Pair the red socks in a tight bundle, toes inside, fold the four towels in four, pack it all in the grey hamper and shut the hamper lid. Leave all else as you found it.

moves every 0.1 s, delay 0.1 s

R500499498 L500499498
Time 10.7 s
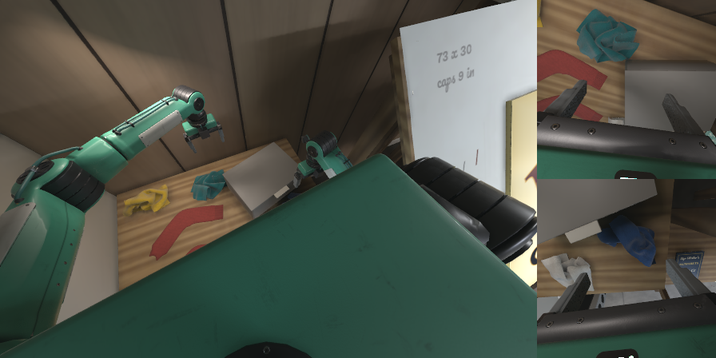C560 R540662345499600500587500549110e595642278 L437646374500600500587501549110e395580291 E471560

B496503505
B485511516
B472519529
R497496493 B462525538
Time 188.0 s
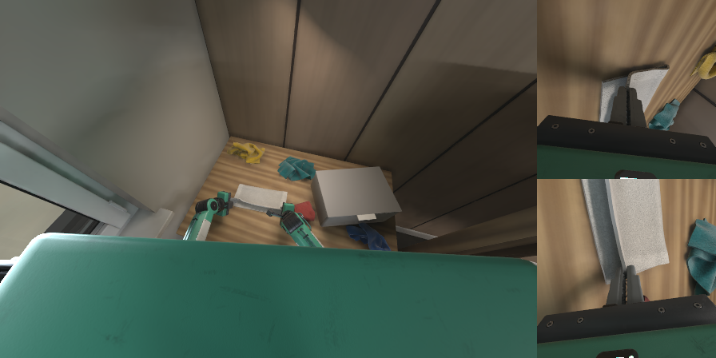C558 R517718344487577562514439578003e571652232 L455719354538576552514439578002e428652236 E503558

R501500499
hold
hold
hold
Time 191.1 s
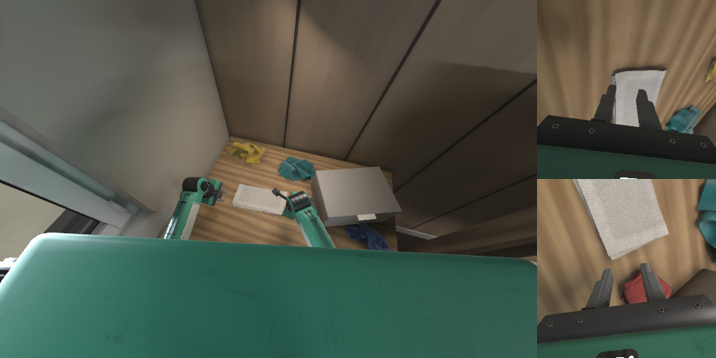C558 R523700340491595530540476588040e564653236 L444700351526594524532469589030e418651245 E503558

R500498499499501500500
L501498498500500500500
hold
hold
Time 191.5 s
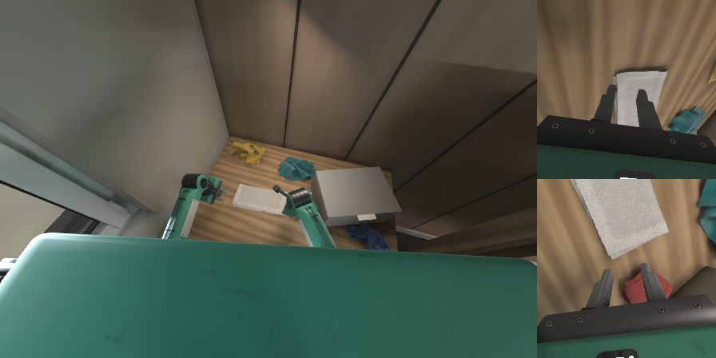C558 R523699340491596528542478588040e563653238 L443699351525594521534471590030e417650247 E503558

R501500500
hold
R501500499 L502500499
R501500499 L502500499
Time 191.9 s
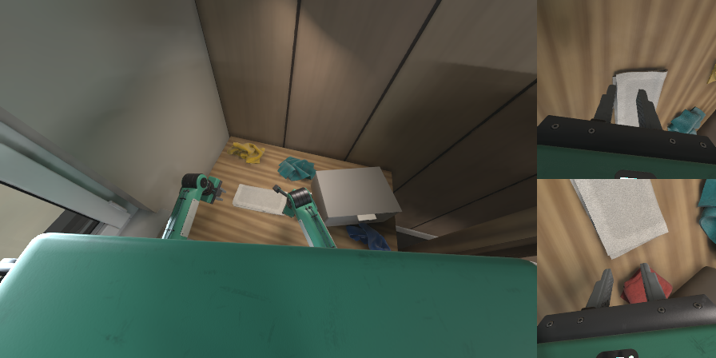C558 R523699340491596528542478588040e563653238 L443699351525594521534471590030e417650247 E503558

hold
R501499500
hold
R501497499500501500500 L502498500500501501503
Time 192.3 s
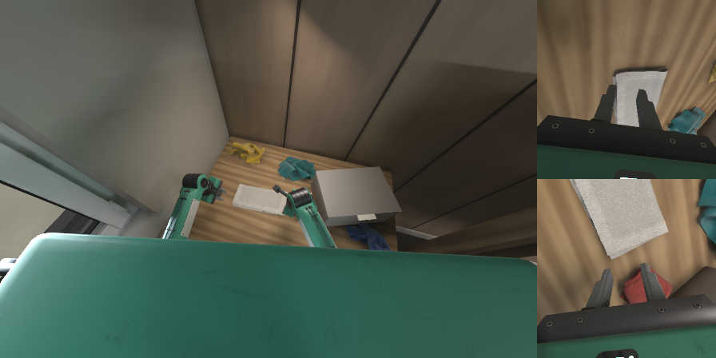C558 R523699340491596528542478588040e563653238 L443699351525594521534471590030e417650248 E503558

R505487498499505501500 L511496503500505505500
R510475497499510502500 L522493507501510509504
R513470497499512502500 L528493509501514510500
R513471497498513502500 L529493509501514511503
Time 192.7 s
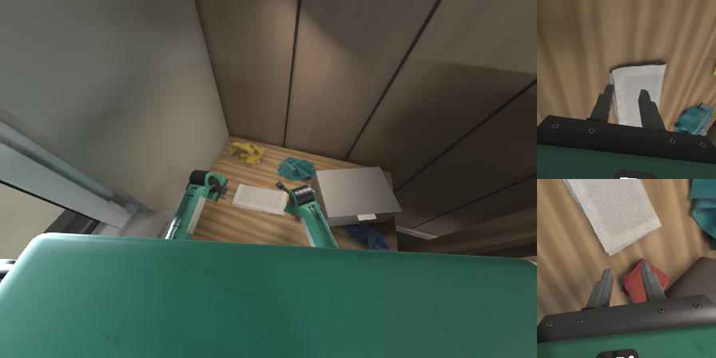C558 R526693339492596528550480584040e562653238 L449698353520596519544474586036e418650251 E503558

R513472497498513502500 L528495508500514511500
R513474497498513502500 L528496507500514511503
R515477496499512502500 L528496505500514510500
R515480496499512502500 L528497504501514510503e508497522
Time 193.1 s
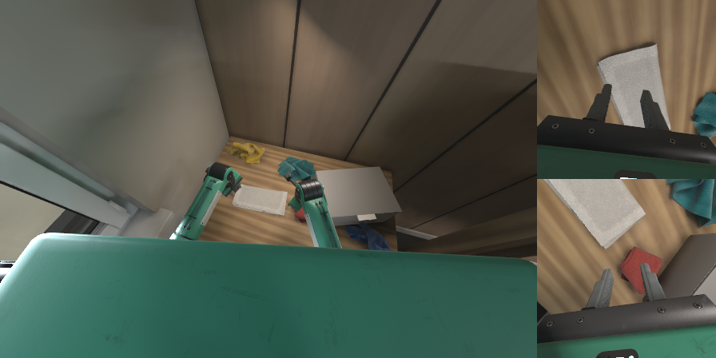C558 R531682338494596527565484574040e559653237 L461696357508598517565482574042e422650261 E503558

R515483496499512502500 L528498503501514510500e508496521
R514487497499512502500 L528499501500514510500
R516490498499510502500e492500500 L529499500499515507500
R518492500500508502500 L530501499497516504503
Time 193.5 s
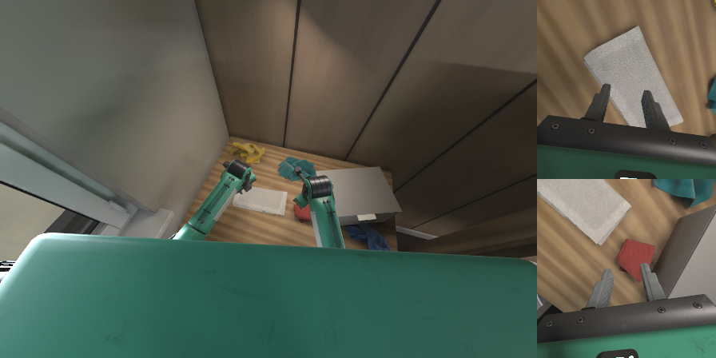C558 R537675337495596526577487562040e556652236 L472696358497599516580492559045e425648269 E503558

R519492502501507502500 L531503498496517503500
R520492504502507502500 L532504498496517503500
R522493507502507502500 L533505498496517502500
R523494509502507502500 L533507497496517502503
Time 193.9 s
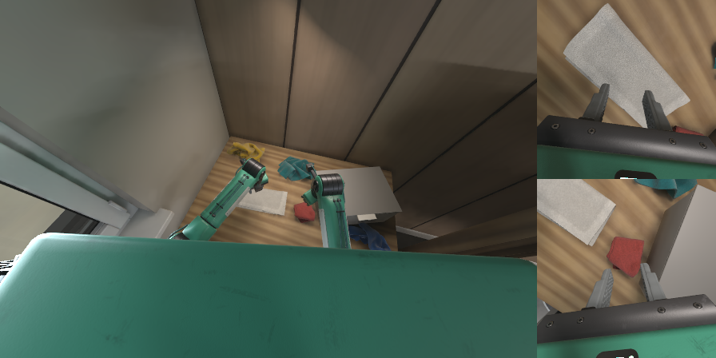C558 R545672339495596528584489554040e556652236 L485697358496599512592499538048e431647276 E503558

R523495510501507502500 L532508497496517502500
R523495511501507502500 L531509497496517503500
R522495511502507502500 L530510496496517503500
R521496511502507502500 L529510496496517502504
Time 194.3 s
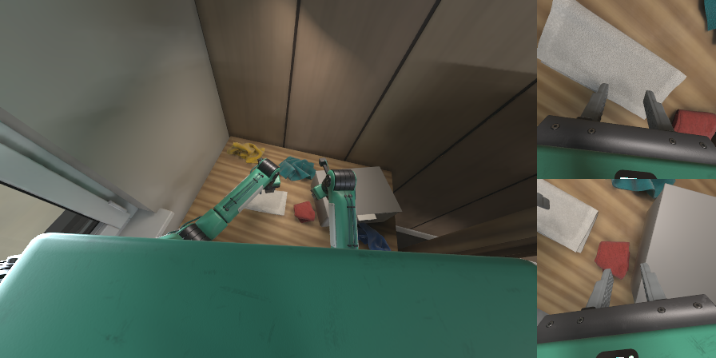C558 R554670344495595530589491545040e557653240 L498701357495600507599504514051e439644283 E503558

R519496511502506503500 L526511496496517502500
R518497511501506503500 L524512496497516502500
R516498510501507502500 L521513496497514502500
R513498509501507501500 L519514495497511502500
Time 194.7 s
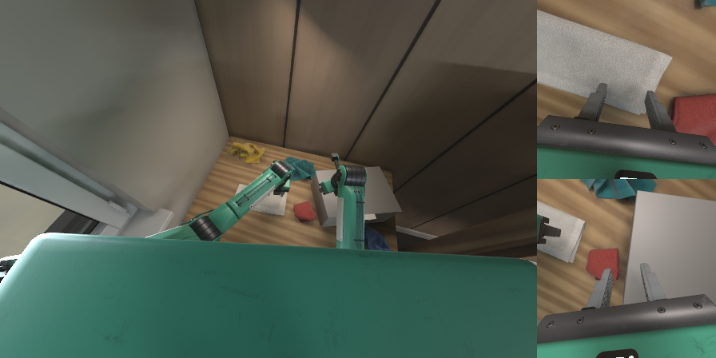C558 R562669349494594533593494536040e559652244 L509706356492600503599508490055e447641288 E503558

R512498509501506501500 L516517496499506501500
R511499509500505502500 L515521496
R509499508500504502500 L512522497
R506499506500504501500 L508521498
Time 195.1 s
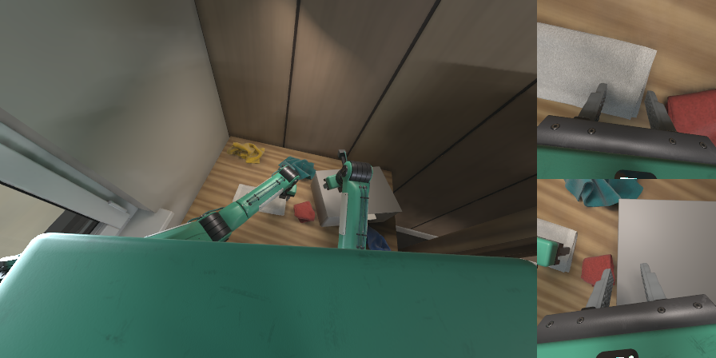C558 R567669353494594534596496528040e559652248 L516714355491600502598509482055e455638290 E503558

L504518498
R500499500 L501515499
L500512499
L499510499
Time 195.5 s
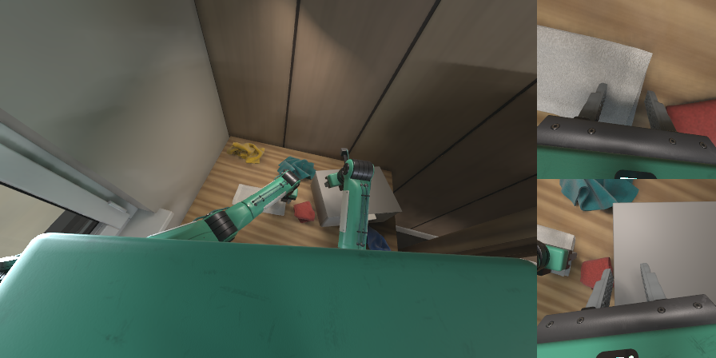C558 R569669354494594534597497525040e559652249 L518722354491600502598509483055e460637291 E503558

hold
L499501499
hold
L499501499
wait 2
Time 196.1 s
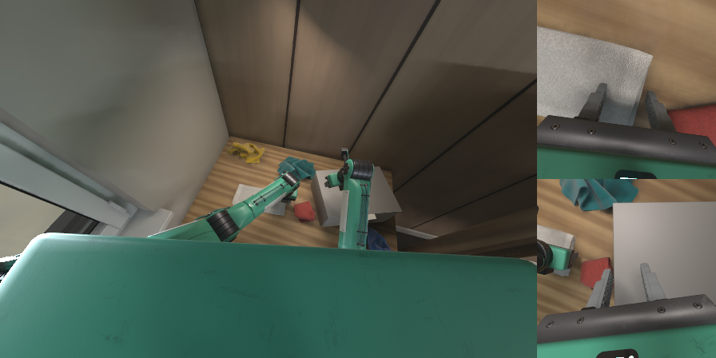C558 R569669354494594534597497525040e559652250 L518724355491600502598509483055e461636292 E503558

R498499499
R497498498
hold
hold
hold
